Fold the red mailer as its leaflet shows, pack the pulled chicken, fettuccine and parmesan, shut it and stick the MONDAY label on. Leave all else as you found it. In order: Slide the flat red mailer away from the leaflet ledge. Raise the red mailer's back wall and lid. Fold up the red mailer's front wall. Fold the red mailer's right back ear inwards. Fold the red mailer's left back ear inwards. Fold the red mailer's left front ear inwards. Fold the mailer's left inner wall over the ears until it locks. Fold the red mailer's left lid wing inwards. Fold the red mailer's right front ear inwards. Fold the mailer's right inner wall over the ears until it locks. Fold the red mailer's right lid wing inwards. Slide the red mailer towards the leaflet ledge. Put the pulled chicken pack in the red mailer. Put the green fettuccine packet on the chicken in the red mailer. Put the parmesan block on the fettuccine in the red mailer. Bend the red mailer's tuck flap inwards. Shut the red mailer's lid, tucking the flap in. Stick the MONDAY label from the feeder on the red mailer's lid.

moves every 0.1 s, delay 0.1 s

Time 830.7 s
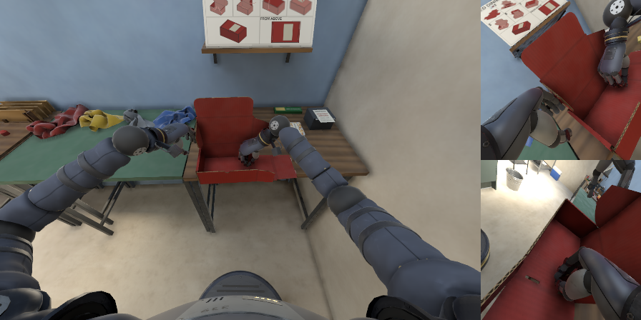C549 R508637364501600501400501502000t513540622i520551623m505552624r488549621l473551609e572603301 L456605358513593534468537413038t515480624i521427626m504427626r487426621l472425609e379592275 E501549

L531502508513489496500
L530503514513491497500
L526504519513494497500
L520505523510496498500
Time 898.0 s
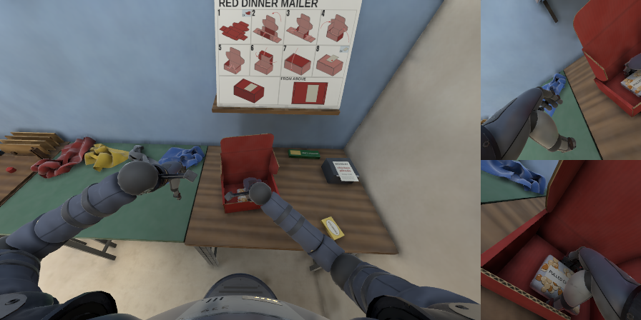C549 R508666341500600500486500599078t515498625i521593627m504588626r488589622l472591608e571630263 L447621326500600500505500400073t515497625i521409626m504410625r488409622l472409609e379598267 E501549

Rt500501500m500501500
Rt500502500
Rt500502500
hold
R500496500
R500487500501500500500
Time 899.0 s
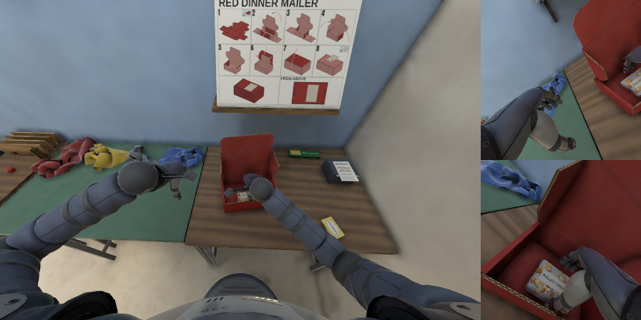C549 R508653341500600504486496599075t515500625i521591627m504589626r488590622l472593608e572629267 L447621326500600500505500400073t515497625i521409626m504410625r488409622l472409609e379598267 E501549

R513472474499500500500t500497499i500505498e512500494
R520484464498500500500i500505498
R530493467497500500500
R541498481t500499500i500502500
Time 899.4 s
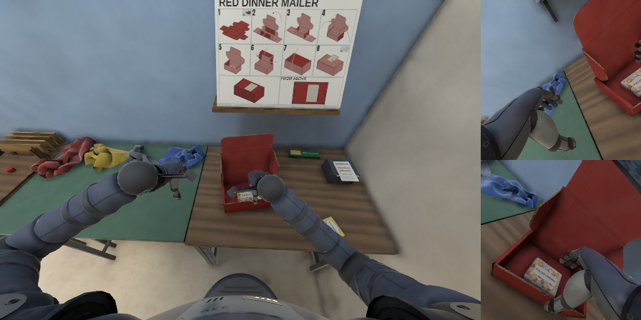C549 R515642329499600502486498599085t515497624i521596625m504597626r488598622l472596606e580629261 L447621326500600500505500400073t515497625i521409626m504410625r488409622l472409609e379598267 E501549

R549501495498500499500
R553502503i500501500
R554502508
R552501512500501500500
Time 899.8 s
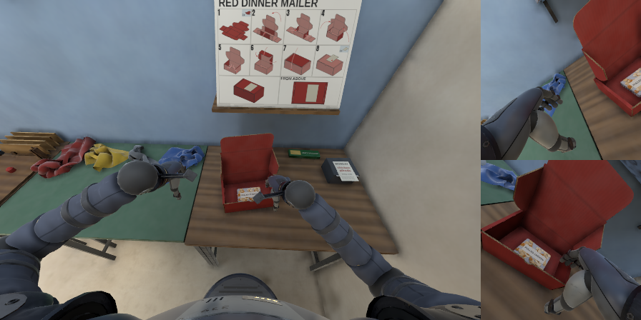C549 R535642327500600500486500599087t515496625i521598625m504598626r488599622l472597606e597623253 L447621326500600500505500400073t515497625i521409626m504410625r488409622l472409609e379598267 E501549

R547500519501501500500
R540501527502502500500e522484500
R534501536503503500500
R530501543504504500500
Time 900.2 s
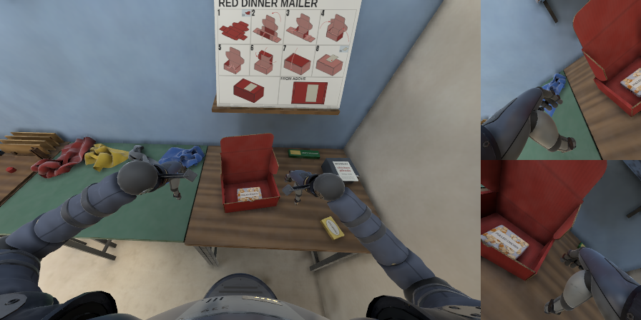C549 R554643337500600502489498599087t515496625i521598625m504598626r488599622l472597606e607617253 L447621326500600500505500400073t515497625i521409626m504410625r488409622l472409609e379598267 E501549

R528501547504505500500
R527501548504505500500
R526501548504504500500
R526501548504504500500
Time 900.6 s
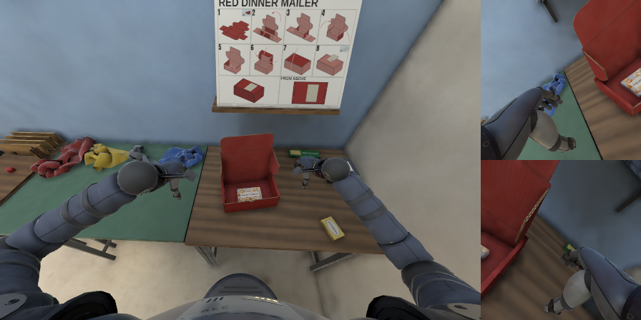C549 R567643357500600507495493600087t515496625i521598625m504598626r488599622l472597606e605615261 L447621326500600500505500400073t515497625i521409626m504410625r488409622l472409609e379598267 E501549

R526501548504504500500
R526501547504504500500
R526501547505505500500
R526501548505505500500
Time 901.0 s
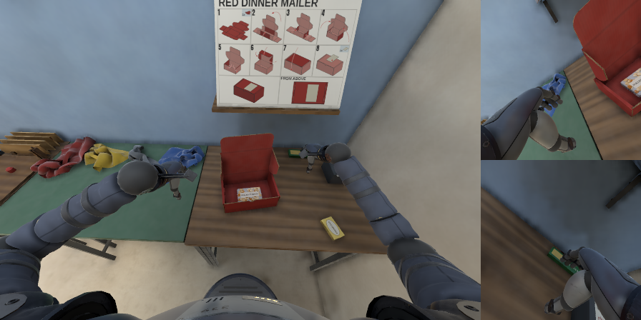C549 R578643377500599512501488599087t515496625i521598625m504598626r488599622l472597606e601612273 L447621326500600500505500400073t515497625i521409626m504410625r488409622l472409609e379598267 E501549

R524505547503504499500
R520512545502503499500
R512519539500502500500
R505522529499501500500
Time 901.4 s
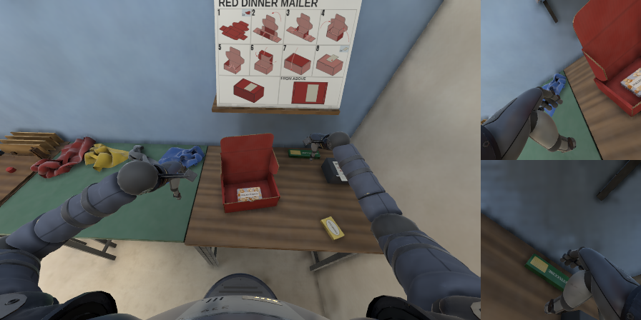C549 R588647397501599515506485599087t515496625i521598625m504598626r488599622l472597606e593606288 L447621326500600500505500400073t515497625i521409626m504410625r488409622l472409609e379598267 E501549

R501517517499500499500
R499508506
hold
hold
